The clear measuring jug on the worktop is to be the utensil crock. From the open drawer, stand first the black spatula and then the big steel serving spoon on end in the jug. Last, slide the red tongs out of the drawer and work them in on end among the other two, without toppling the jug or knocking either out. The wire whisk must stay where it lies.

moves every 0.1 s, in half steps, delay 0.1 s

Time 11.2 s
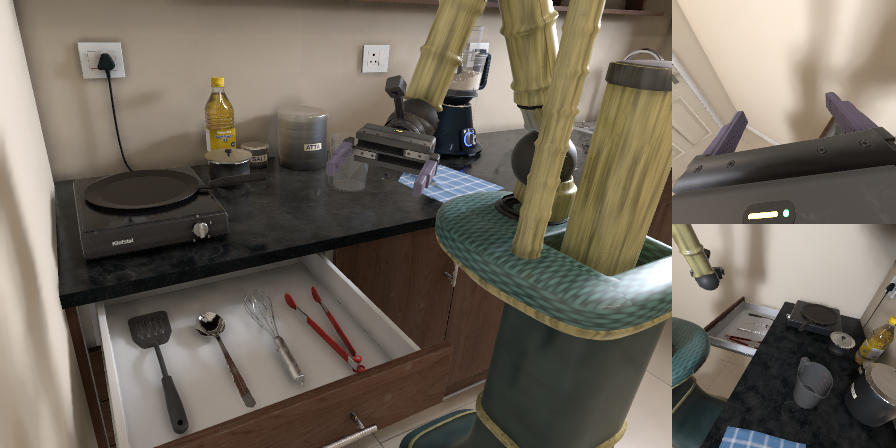C526 R512554398464514408407493535110e564475463

hold
R487502499501504496500
R466504499505508488500
R440510498509514481500
R421512499510518477500
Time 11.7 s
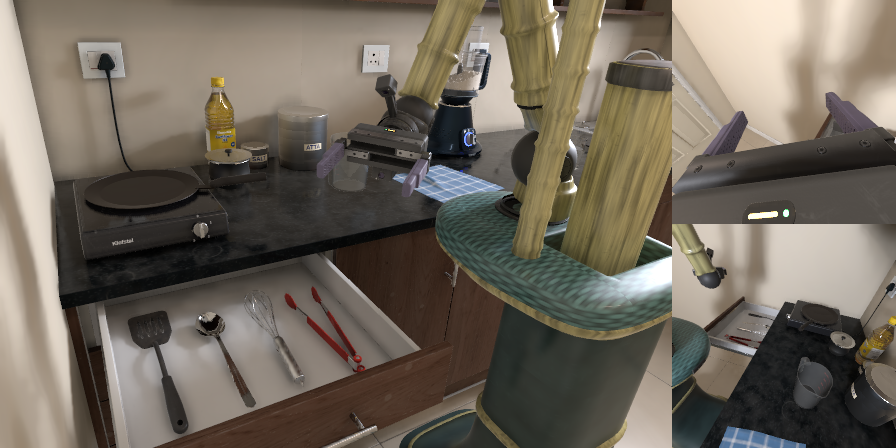C526 R504555398460520411409499541110e564475463

R412516500511522472500
R411518501512524471500
R414518501510526471500
R417518504508528473489
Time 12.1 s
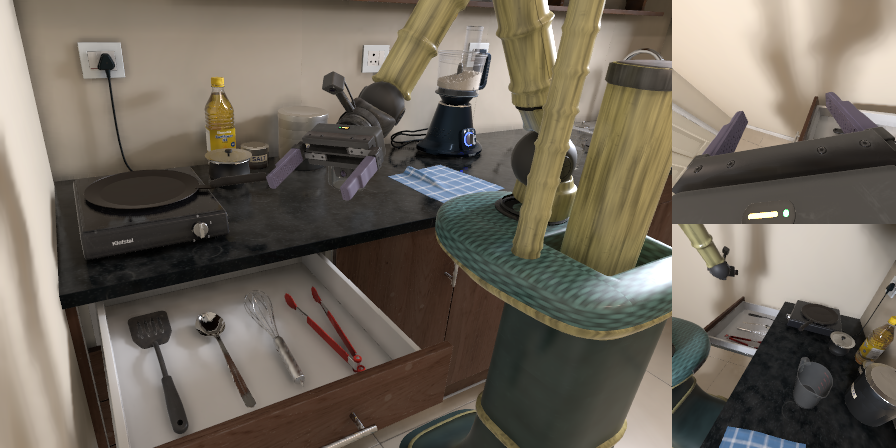C526 R485559398451536420419514556110e560476461

R418522508508528473500
R423524509507528474475
R425526509506530476500
R430526510504530477487
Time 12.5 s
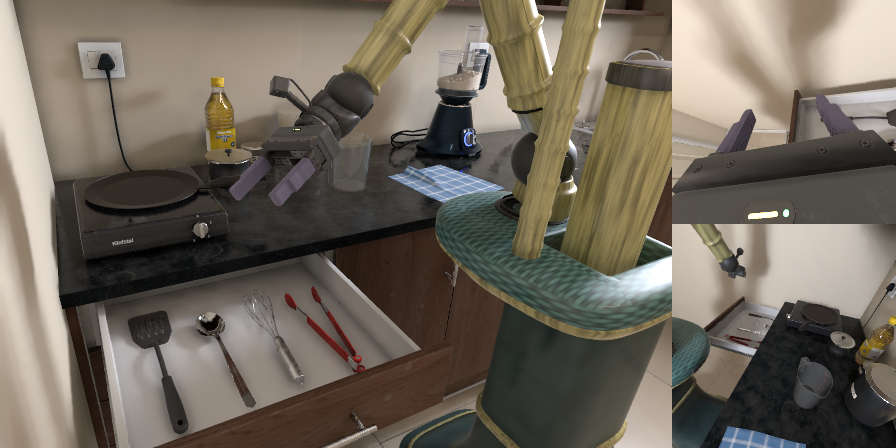C526 R468564399444550434437526573085e553480460

R434526511504532477500
R438528512503532479487
R444530512503532479500
R447532512502532480488
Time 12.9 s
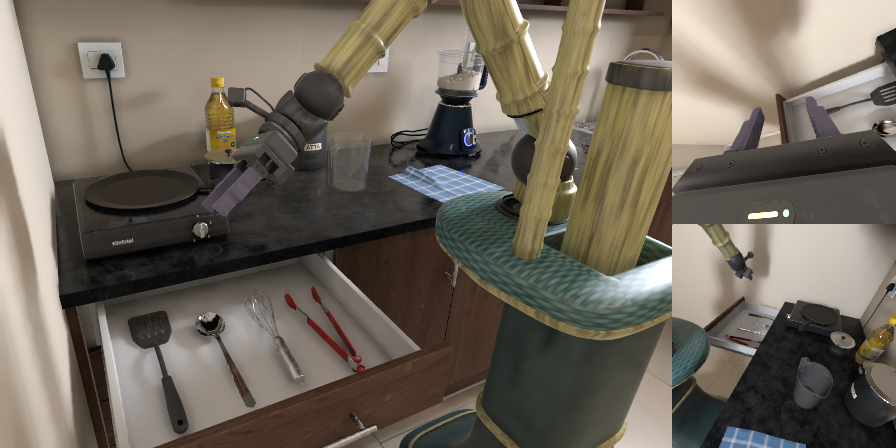C526 R456570401440560447457532585059e547484459

R448532513500534482500
R453532511500534482491
R456532514500534482500
R460534515500534484500
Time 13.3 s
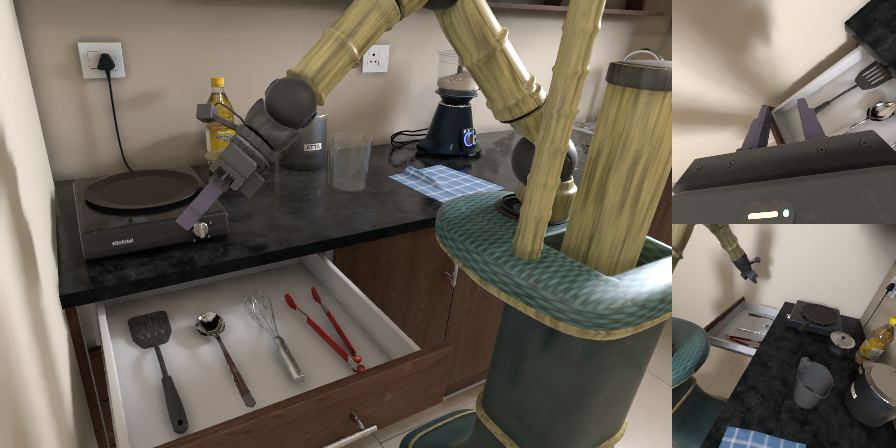C526 R445577404438570463485536592038e537491461

R465534512500534484500
R468534509499534486500
R470538513498536485500
R474540512499536486500
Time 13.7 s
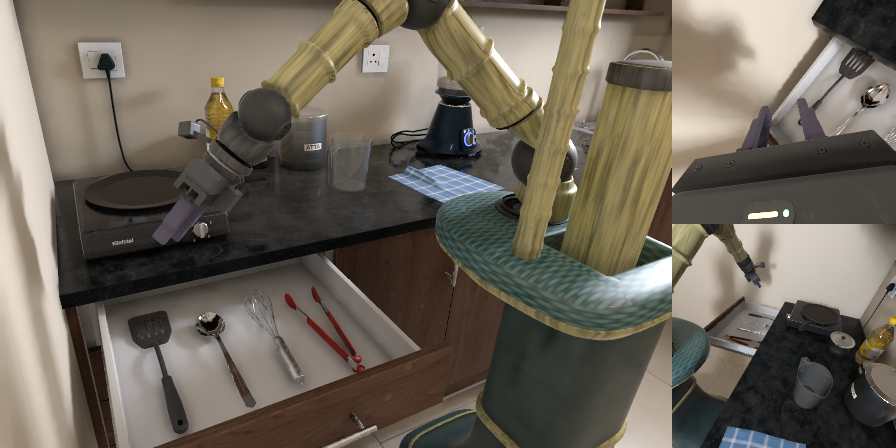C526 R438585407440577478514537592038e530498458

R478540510498536487500
R482540508498536487500
R485542511499536489500
R488544511499536489500
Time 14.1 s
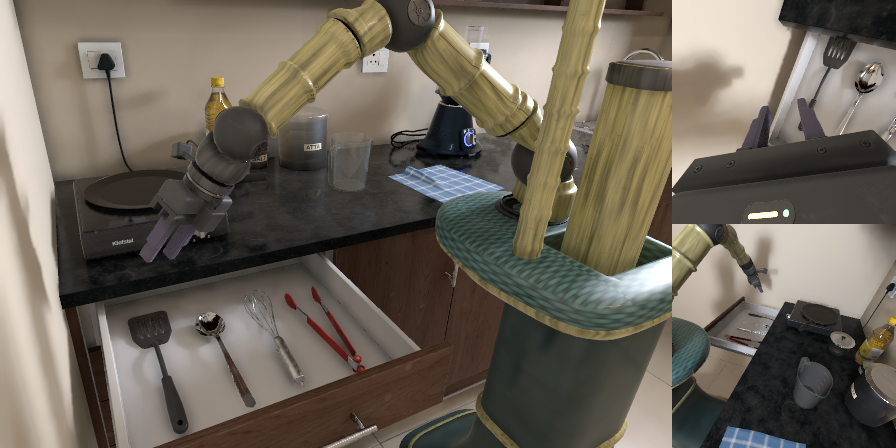C526 R433596409445584495546535582038e522508450

R491544508498538490500
R495544506498538490500
R498548506498536490500
R500550506498536490500
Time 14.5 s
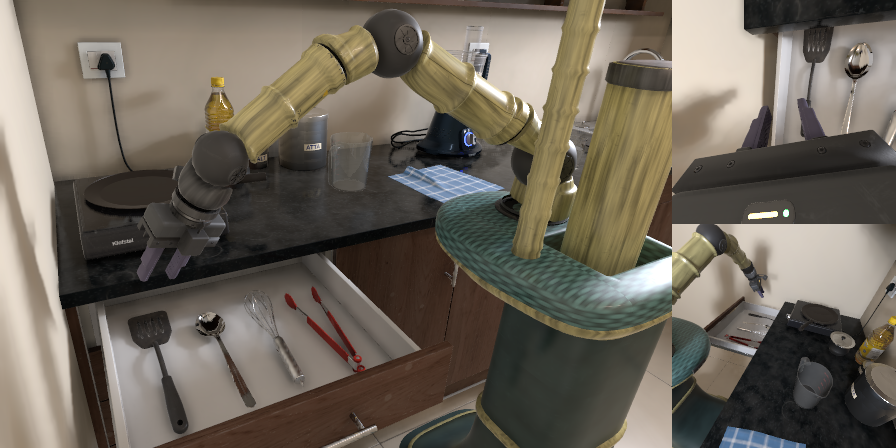C526 R432604410452587507567531567038e519515445

R499562507499534492500
R495580506501530493500
R492592506500522494500
R488594508500512497500
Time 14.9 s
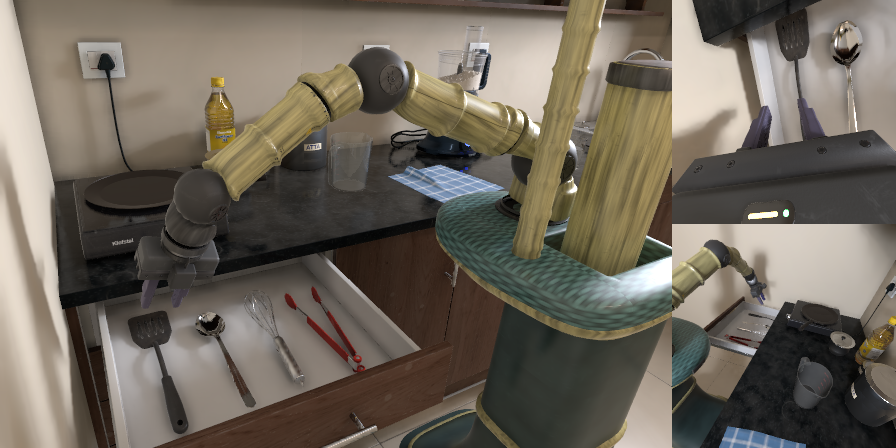C526 R431623412462591518584526548038e513533438

R488586508
R489578506
R490566505500500500500
R492550503
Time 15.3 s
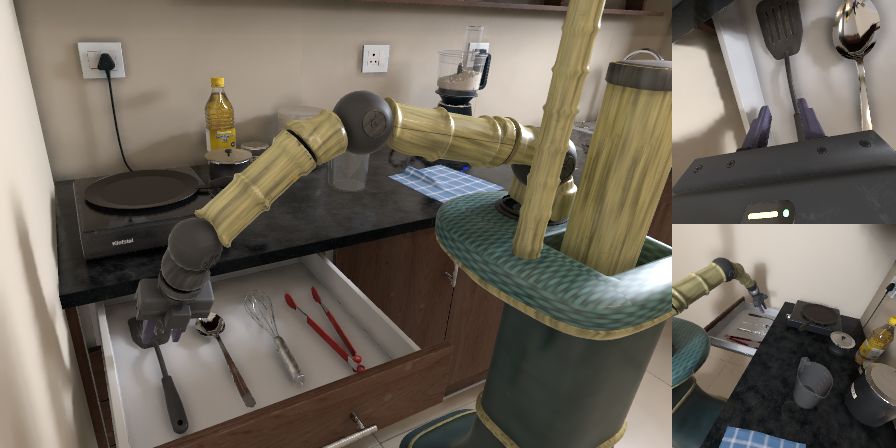C526 R428640413463591519585526546038e509547437

R496530502
R499512502
hold
R500498500
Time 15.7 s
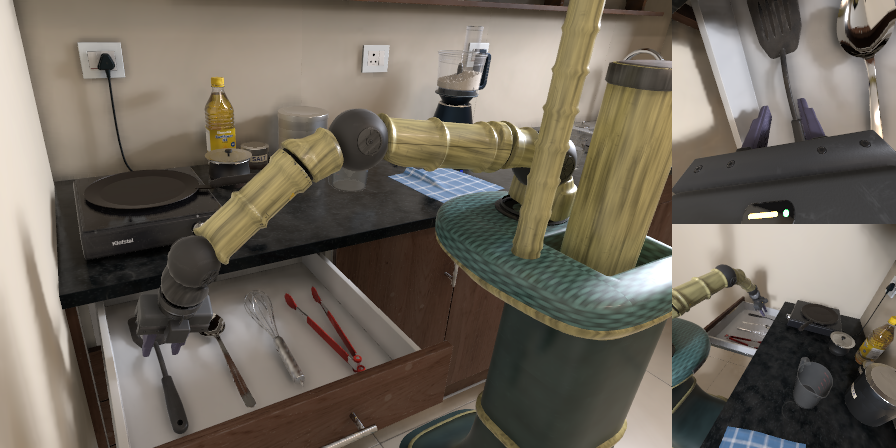C526 R427644414462591519585526546038e508551437

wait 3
R501498498
hold
hold
R500500500500500500492
R500502500
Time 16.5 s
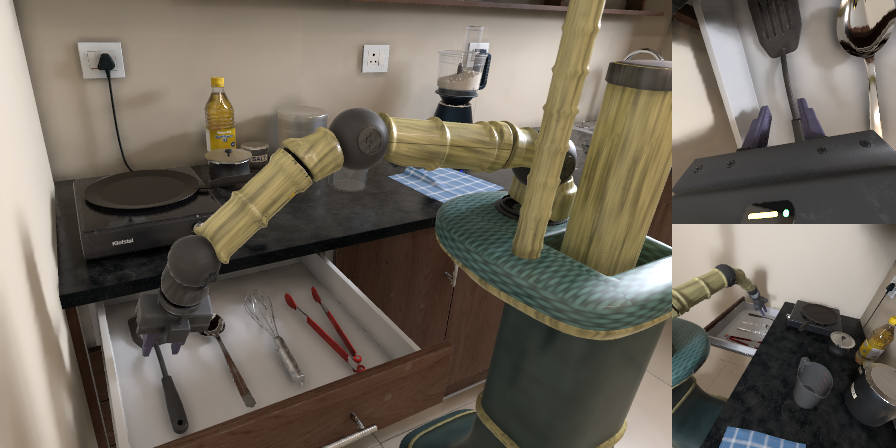C526 R428644414462591519585526546038e509551437

R503506500
R503508500
R503508500
R503508500
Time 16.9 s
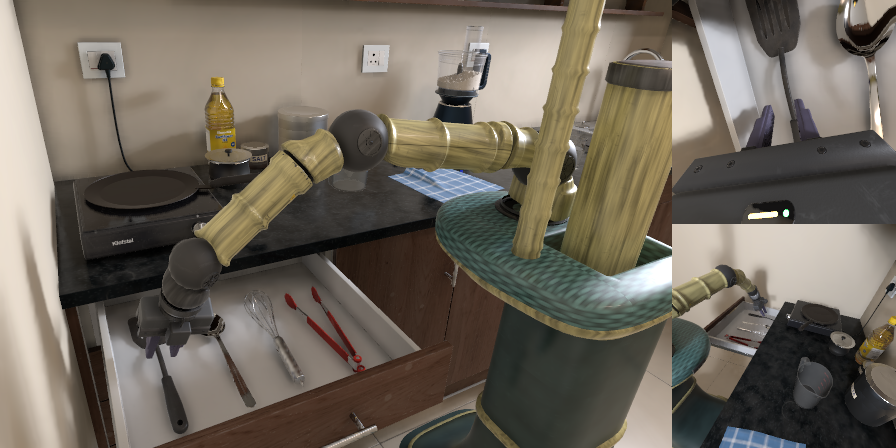C526 R428645413462591519585526546030e508552437

R503508500
R503508500
R501508498
R501508498
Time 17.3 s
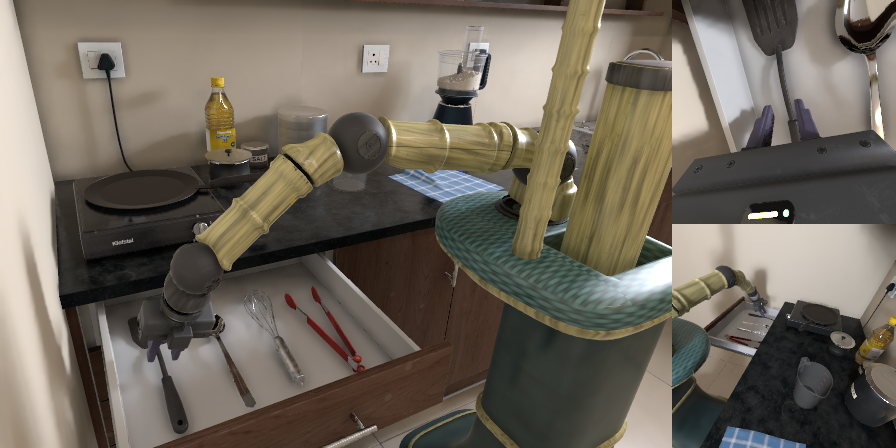C526 R428647413462591519585526546030e508553436

R501510498
R500510500500498500500
R500510500
R500510500
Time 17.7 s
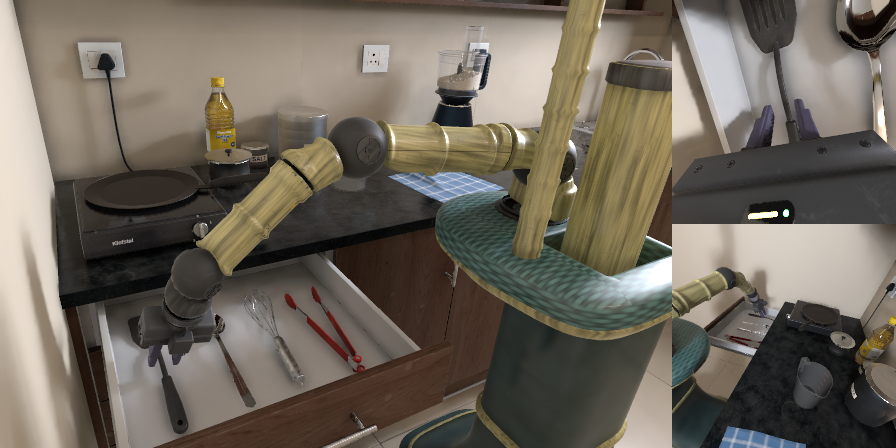C526 R429650413462591519585526547030e508555436

R500512500
R500510500
R500510500
R500510500
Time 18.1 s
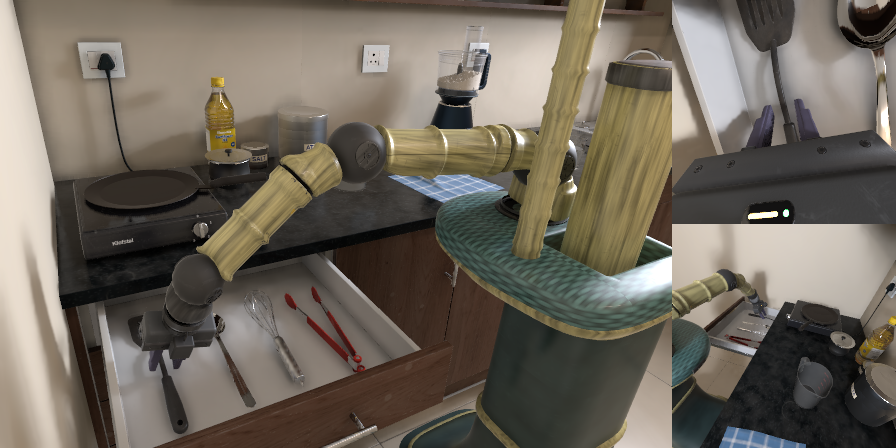C526 R429652413462591519585526546030e508557436

R500510500
R500510500
R502512501
R500512500
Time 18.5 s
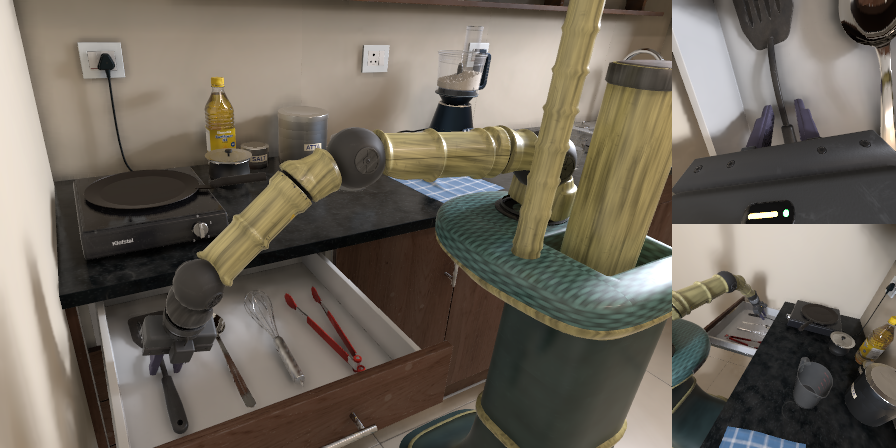C526 R429654413462591519585526546030e508559436

R500500500
hold
hold
hold
